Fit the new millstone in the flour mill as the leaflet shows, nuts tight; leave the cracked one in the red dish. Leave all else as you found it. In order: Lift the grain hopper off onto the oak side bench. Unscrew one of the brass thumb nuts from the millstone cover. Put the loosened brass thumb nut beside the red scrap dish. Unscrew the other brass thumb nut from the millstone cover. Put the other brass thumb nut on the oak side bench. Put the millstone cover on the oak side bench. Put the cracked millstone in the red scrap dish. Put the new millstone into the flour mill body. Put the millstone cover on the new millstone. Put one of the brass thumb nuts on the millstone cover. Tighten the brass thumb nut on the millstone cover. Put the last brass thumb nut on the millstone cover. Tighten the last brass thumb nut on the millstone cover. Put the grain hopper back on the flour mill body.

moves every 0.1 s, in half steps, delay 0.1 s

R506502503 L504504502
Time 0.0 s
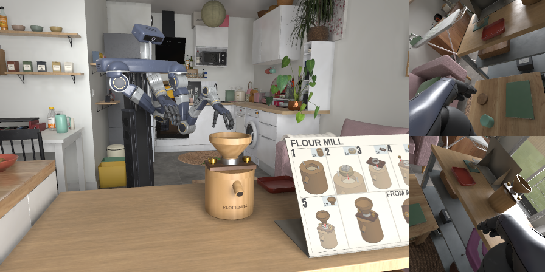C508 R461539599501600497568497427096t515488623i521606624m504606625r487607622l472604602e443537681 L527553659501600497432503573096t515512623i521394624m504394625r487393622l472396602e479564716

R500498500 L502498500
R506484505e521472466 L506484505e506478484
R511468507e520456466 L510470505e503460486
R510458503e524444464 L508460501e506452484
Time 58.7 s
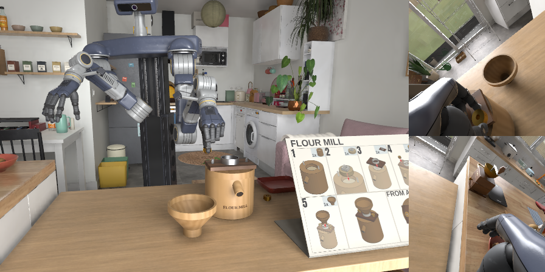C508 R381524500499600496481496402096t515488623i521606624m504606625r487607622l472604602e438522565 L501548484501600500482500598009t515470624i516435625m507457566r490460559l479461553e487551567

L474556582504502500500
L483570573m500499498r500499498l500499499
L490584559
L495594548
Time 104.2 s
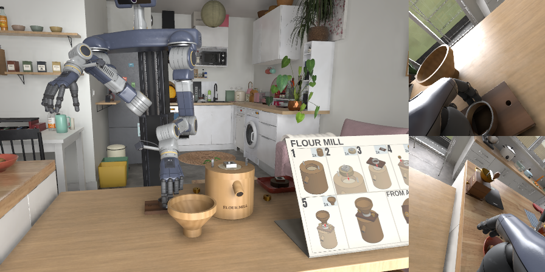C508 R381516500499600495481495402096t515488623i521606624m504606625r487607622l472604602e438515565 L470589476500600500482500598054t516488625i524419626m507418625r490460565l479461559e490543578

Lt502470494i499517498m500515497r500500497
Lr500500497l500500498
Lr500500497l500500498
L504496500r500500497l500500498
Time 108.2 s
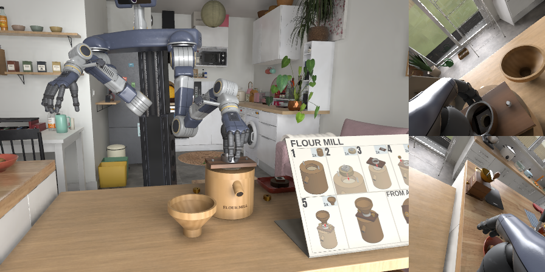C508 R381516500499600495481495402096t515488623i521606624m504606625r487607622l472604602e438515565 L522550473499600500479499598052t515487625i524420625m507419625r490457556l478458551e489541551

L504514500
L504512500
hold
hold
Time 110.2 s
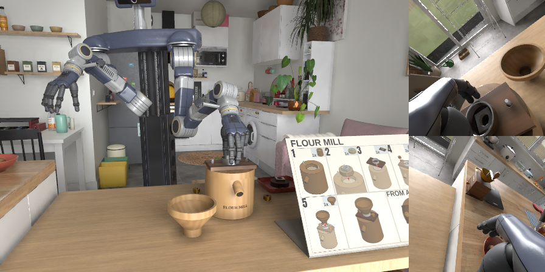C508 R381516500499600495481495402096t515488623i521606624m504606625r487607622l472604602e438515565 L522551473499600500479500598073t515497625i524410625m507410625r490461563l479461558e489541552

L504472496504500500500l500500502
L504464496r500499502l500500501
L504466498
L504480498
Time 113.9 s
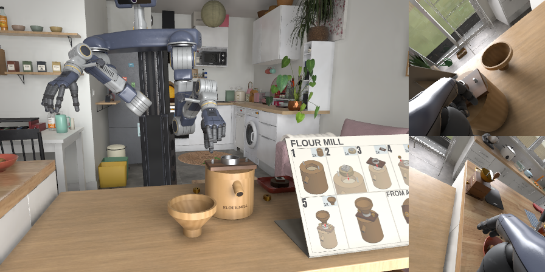C508 R381516500499600495481495402096t515488623i521606624m504606625r487607622l472604602e438515565 L503552499501600501480499598033t515487624i515421625m506456574r490460566l479461560e486541591

L471598547502504500500t501488499i501512499m500500498r500500498l500500498
L474600538t500498500i500504500m501500500r500500501l501500500
L479596528502504502500t500502500i500498500m500500501r500500501
L490580519l500500501
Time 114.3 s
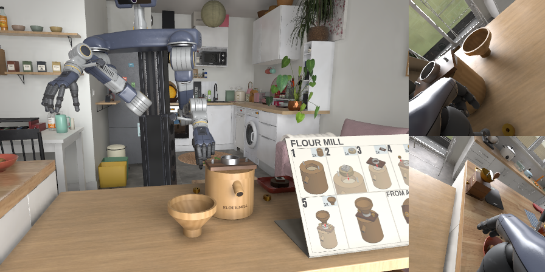C508 R381516500499600495481495402096t515488623i521606624m504606625r487607622l472604602e438515565 L495574510500600501481499598025t515481624i515426625m507457574r490460566l479461559e490532611

L499558512i500496500
L502534504
hold
hold
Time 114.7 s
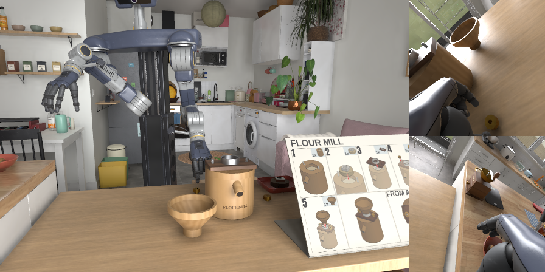C508 R381516500499600495481495402096t515488623i521606624m504606625r487607622l472604602e438515565 L494582511500600501482499598030t515484624i515422625m506456575r490460566l478461560e491531612

hold
hold
L506506503
L506506505
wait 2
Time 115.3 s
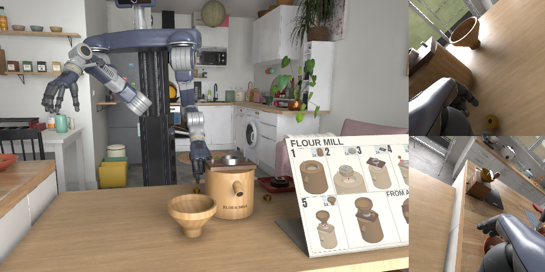C508 R381516500499600495481495402096t515488623i521606624m504606625r487607622l472604602e438515565 L494581511501600501482499598030t515484624i515422625m506456575r490460566l478461560e491531613

hold
L506526503t500494500i500505500
L506546503500502502500
L506550501i500505500
L506544503t500496500i500505500
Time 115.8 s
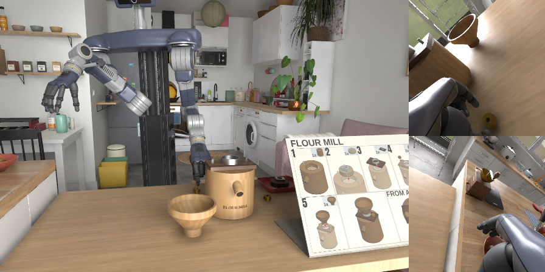C508 R381516500499600495481495402096t515488623i521606624m504606625r487607622l472604602e438515565 L494587511501600501482500598023t515479624i515426625m506456575r490460566l478461560e492531613

L506538503t500496500i500505500
L504530502i500505500
L504520502t500496500i500505500
Lt500496500i500505500
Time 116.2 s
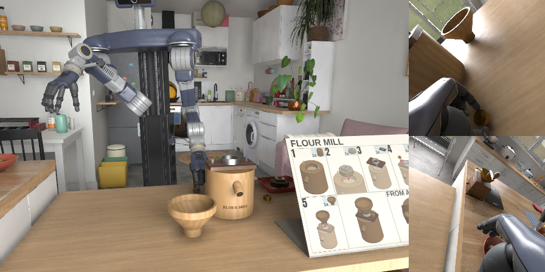C508 R381516500499600495481495402096t515488623i521606624m504606625r487607622l472604602e438515565 L494593511500600500482500598016t515475624i515432626m506456575r490460566l478461560e492531612

Lt500496500i500505500
L508506503t500496500i500503500
Lt500498499i500504499
Lt500492498i501509497m500500498r500500498l501500498
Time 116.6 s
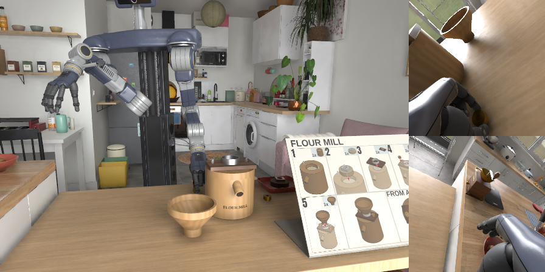C508 R381516500499600495481495402096t515488623i521606624m504606625r487607622l472604602e438515565 L494593511500600500482500598012t515473625i515435626m506456575r490460566l478461560e492531612

Lt501487496i502514495m500500497r500500497
L506504503t501485496i502514496m500500497r500500497l501500497
L506490503m500500497r500500497
L506472501m500500497r500500497l501500498
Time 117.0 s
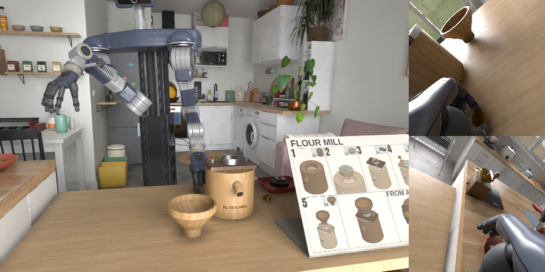C508 R381516500499600495481495402096t515488623i521606624m504606625r487607622l472604602e438515565 L494591511500600500482500598011t515472624i516437625m506456571r490460563l479461557e492531612

L506452497502500502500m500500497r500500497l500500498
L507436493m500500497r500500497l500500498
L508422483
L511416473t502486496m500500497r500499497l500499498
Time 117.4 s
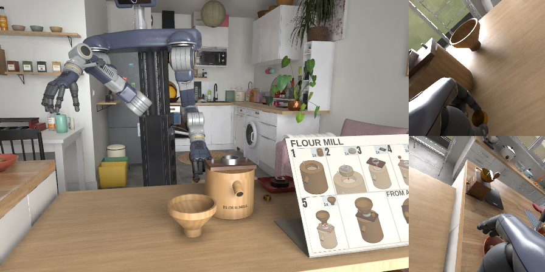C508 R381516500499600495481495402096t515488623i521606624m504606625r487607622l472604602e438515565 L494576509500600500482500598011t515472624i516437625m506456568r490460559l479461554e491532611

L511414467
L512414463m500500497l500499498
L517420451
L522430442m500499498r499499499l500499499
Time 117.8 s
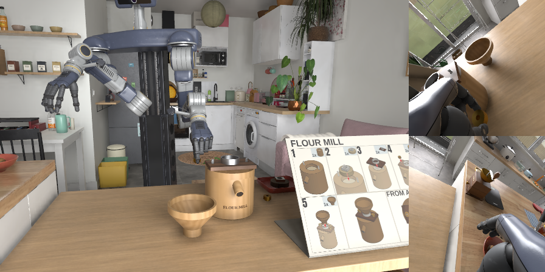C508 R381516500499600495481495402096t515488623i521606624m504606625r487607622l472604602e438515565 L496556500499600500482500598010t515472624i515436625m506456564r490459557l478459552e487540594

L529442431
L534454421
L537466415r500498499l500499499
L539476415
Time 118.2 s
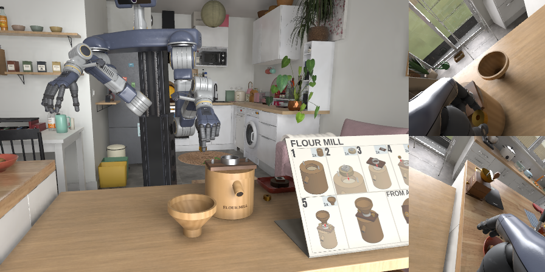C508 R381516500499600495481495402096t515488623i521606624m504606625r487607622l472604602e438515565 L502545484499600500482500598011t515472624i515436625m506455563r490458556l478458551e487543565

L536492425
L528506439
L518522462498500498500
L510528483
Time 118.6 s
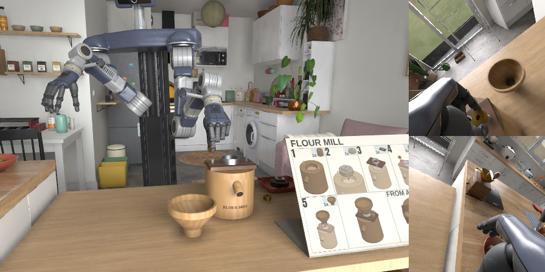C508 R381516500499600495481495402096t515488623i521606624m504606625r487607622l472604602e438515565 L508545471500600500482500598011t515472624i515436625m506455563r490457556l478458551e488541552

L505522494
hold
hold
hold
hold
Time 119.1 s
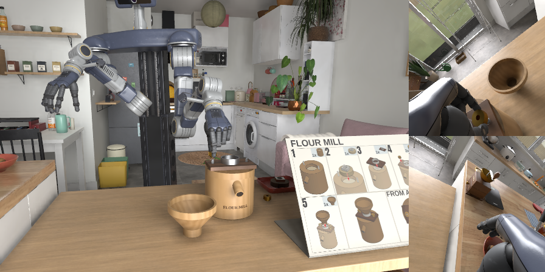C508 R381516500499600495481495402096t515488623i521606624m504606625r487607622l472604602e438515565 L508547470500600500482500598011t515472624i515436625m506455563r490457556l478458551e487541554

hold
L504506498
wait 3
L502506498
L502510498
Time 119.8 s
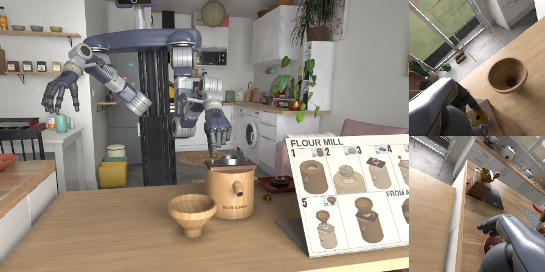C508 R381516500499600495481495402096t515488623i521606624m504606625r487607622l472604602e438515565 L508548470500600499482500598011t515472624i515436625m506455563r490457556l478458551e487542554

L504514498
L504516498
L504516498
L502516498
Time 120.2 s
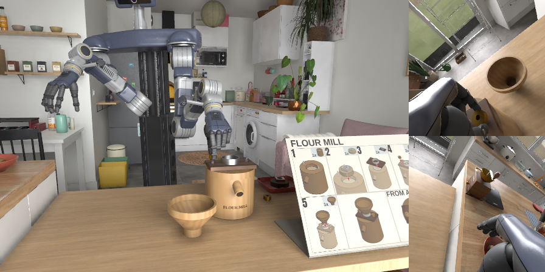C508 R381516500499600495481495402096t515488623i521606624m504606625r487607622l472604602e438515565 L508550470500600499482501598011t515471624i515436625m506455563r490457556l478458551e487542555

hold
L504508498
hold
L504504500
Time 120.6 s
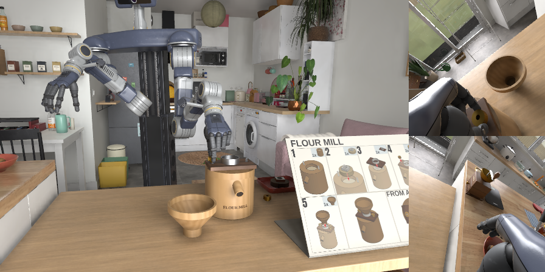C508 R381516500499600495481495402096t515488623i521606624m504606625r487607622l472604602e438515565 L508551470500600500482500598011t515471624i515436626m506455563r490457556l478458551e487542556

Lt501488497i502513496
Lt501495499i501506499
Lt500501500i500499500
Lt500502500i500499500
Lt500503500i500498500
Lt500502500
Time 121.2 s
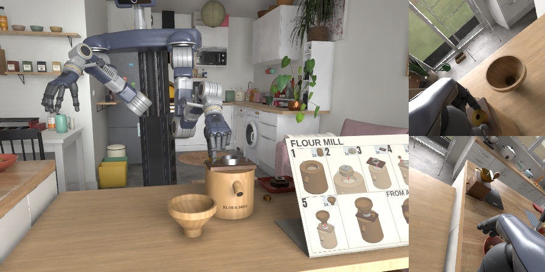C508 R381516500499600495481495402096t515488623i521606624m504606625r487607622l472604602e438515565 L508551470500600499482501598014t515473624i515433626m506455563r490457556l478458551e487542556

Lt501500500
L516504500t500499500
L530504503504502500500
L528504517i500499500m500500501r500500501l500501501
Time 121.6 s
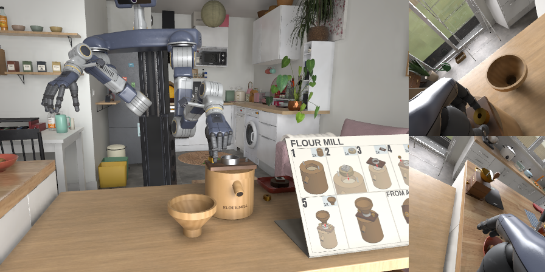C508 R381516500499600495481495402096t515488623i521606624m504606625r487607622l472604602e438515565 L510551471500600500482500598015t515473624i515432626m506455563r490457556l478458551e488542555

L515502534m500501505r500501502
L494500523t500501500i500500499m500500506r500502506l500502503
L475502493m500500506r500501504l501502506
L459504484i500503499m500500502r500500504
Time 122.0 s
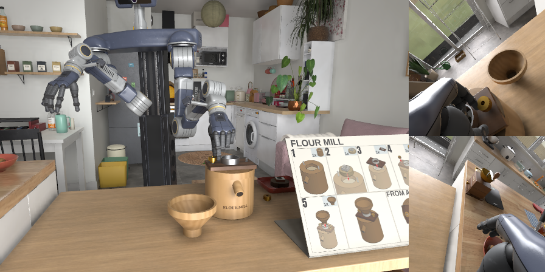C508 R381516500498600495481495402096t515488623i521606624m504606625r487607622l472604602e438515565 L511551475500600501481499598017t515474624i514428626m506456569r490459561l478460554e487542558

L444504494m500500502r500500502
L462504478i502512499r500500502
L496504441i503515498r500501501
L523504446i501506499m500500502r500501501
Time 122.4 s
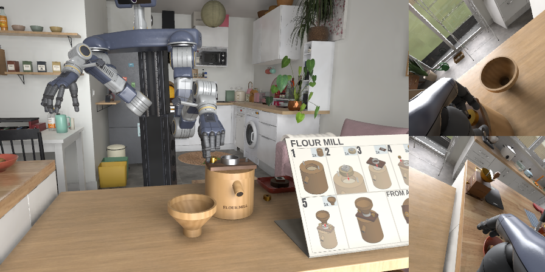C508 R380516501499600495481495402096t515488623i521606624m504606625r487607622l472604602e438515565 L503550468500600501482499598014t515474624i515434625m506456571r490459563l478461557e487542554

L541506490i500499500r500500502l500500501
L549506509i499497501m500500502r500500502
L558506502t494499500
L544506520t489495500l501500501
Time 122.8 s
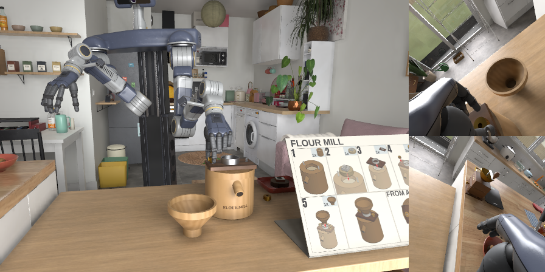C508 R380516501499600495481495402096t515488623i521606624m504606625r487607622l472604602e438515565 L510551467499600501483498598025t523484625i515432625m507456573r490459565l478461558e488541551

L517506556t489488499
L485506549
L467502507t501499500m500501501
L457502488t502501500r500501501
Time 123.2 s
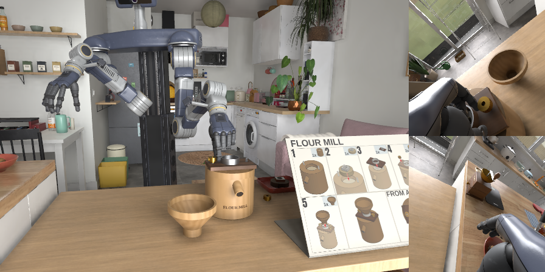C508 R381516500498600495481495402096t515488623i521606624m504606625r487607622l472604602e438515565 L511551475500600501481500598015t513473624i514429626m507456573r490459565l479461559e487542558

L444504494
L462506478t501501500i502511499
L496504441i502514498
L523504448i501505499
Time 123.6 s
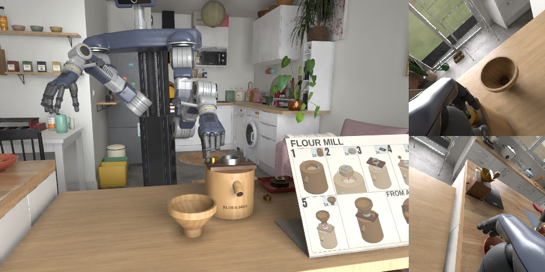C508 R380516500499600495481495402096t515488623i521606624m504606625r487607622l472604602e438515565 L503551468500600501482499598014t515474624i515433625m507457574r490460566l479461559e487542554

L541506490i500499500
L549506509
L558506502
L544506520t489495499
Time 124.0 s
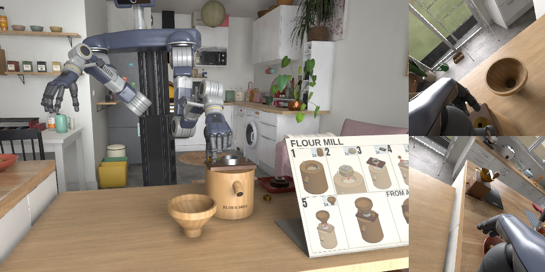C508 R380516501499600495481495402096t515488623i521606624m504606625r487607622l472604602e438515565 L512551468500600501482499598022t518482625i515432625m507457574r490460566l479461559e488541551

L515506556t490488498
L485506549t497494499
L467502505t501499500
L457502488
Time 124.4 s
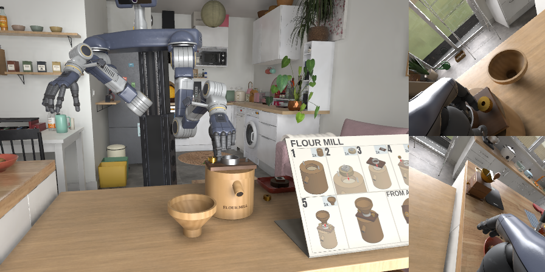C508 R381516500498600495481495402096t515488623i521606624m504606625r487607622l472604602e438515565 L511551475500600501481500598015t513473624i514429626m507457574r490460566l479461559e488542558

L444504494t502501500
L464506478t501501500i502511499
L498504441i502513498
L523504448i500505499
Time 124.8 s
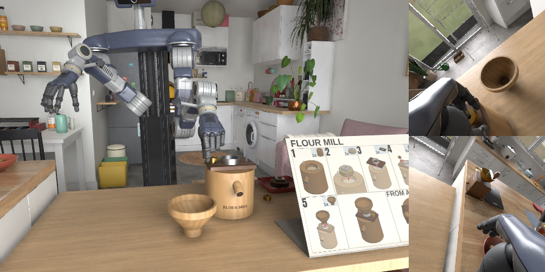C508 R380516501499600495481495402096t515488623i521606624m504606625r487607622l472604602e438515565 L503551468500600501482499598014t515474624i515433625m507457574r490460566l479461559e487542554

L539506490i499500500
L549506509
L558506500t494499500i500498500
L546506505t489495499i500499500
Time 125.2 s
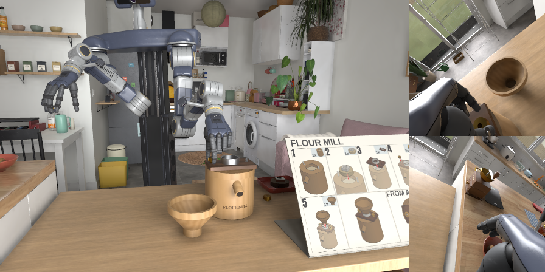C508 R380516501499600495481495402096t515488623i521606624m504606625r487607622l472604602e438515565 L510551467499600501482499598025t522485625i515433625m507457574r490460566l479461559e488541551

L516506522t489487498
L497506526t496492499
Lt501499500
L500502502
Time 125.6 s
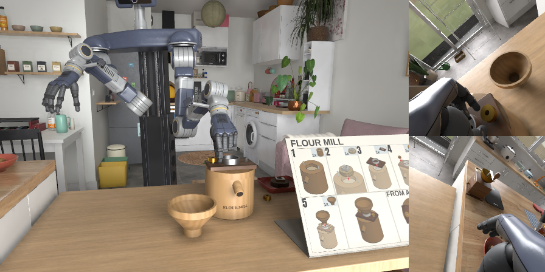C508 R381516500498600495481495402096t515488623i521606624m504606625r487607622l472604602e438515565 L512551471500600501482499598013t512472624i515432625m507457574r490460566l479461559e488542554

Lt503502500
hold
hold
hold
L506506499
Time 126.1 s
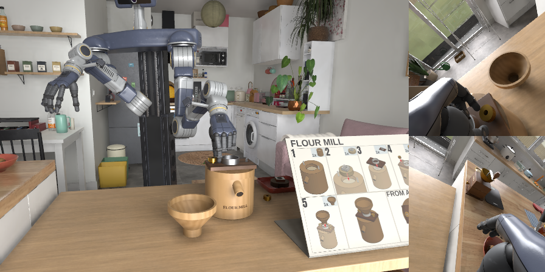C508 R381516500499600495481495402096t515488623i521606624m504606625r487607622l472604602e438515565 L512551471500600501482499598015t515474624i515432625m507457574r490460566l479461559e488542554

hold
hold
hold
L504504520
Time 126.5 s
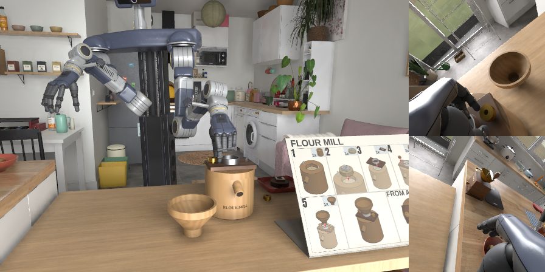C508 R381516500499600495481495402096t515488623i521606624m504606625r487607622l472604602e438515565 L512551471500600501482499598015t515474624i515432625m507457574r490460566l479461559e488542554

L500504536
L486504515
L471504487
L455504485
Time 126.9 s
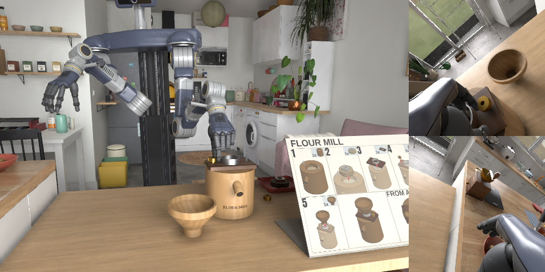C508 R381516500498600495481495402096t515488623i521606624m504606625r487607622l472604602e438515565 L510551475500600500481500598017t515474624i514428626m507457574r490460566l479461559e488542558

L446504493i501505500
L469506467i502512499
L504504436i502513498
L528504459i501504499
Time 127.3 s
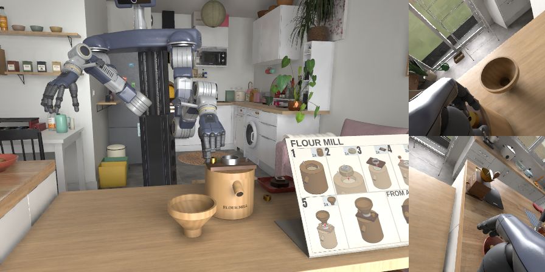C508 R380516501499600495481495402096t515488623i521606624m504606625r487607622l472604602e438515565 L503551467500600501482499598014t515474624i515433625m507457574r490460566l479461559e487541553

L544506500i500499500
L553506509
L556506504t491499500
L537506532t489493499
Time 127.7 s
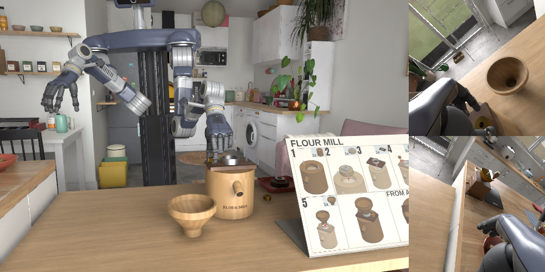C508 R380516501499600495481495402096t515488623i521606624m504606625r487607622l472604602e438515565 L512551467500600501482499598023t520483625i515433625m507457574r490460566l479461559e489541551

L506506559t491488499
L478506538t499496500
L464502498t501500500
L455502489t503501500
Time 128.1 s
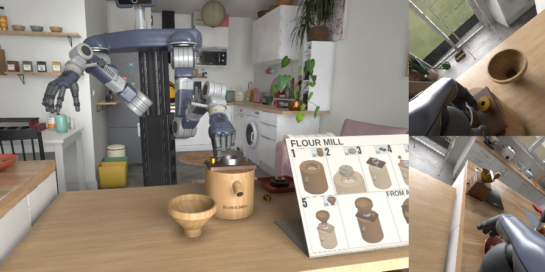C508 R381516500498600495481495402096t515488623i521606624m504606625r487607622l472604602e438515565 L510551475500600500481500598016t513473624i514428626m507457574r490460566l479461559e488543559

L446504493t502501500
L469506467i502512499
L504504436i502513498
L530504459i500503500
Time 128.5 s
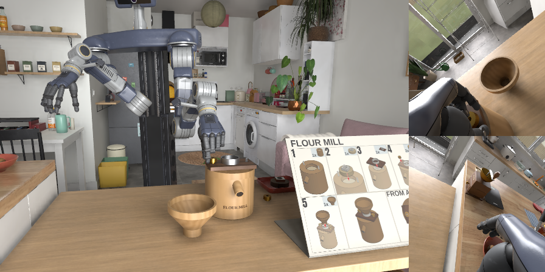C508 R380516500499600495481495402096t515488623i521606624m504606625r487607622l472604602e438515565 L504551465500600501483499598013t515474624i516434625m507457574r490460566l479461559e487542554

L544506500i500499500
L554506507
R508504501 L556506504t491499500
L539506532t489494499
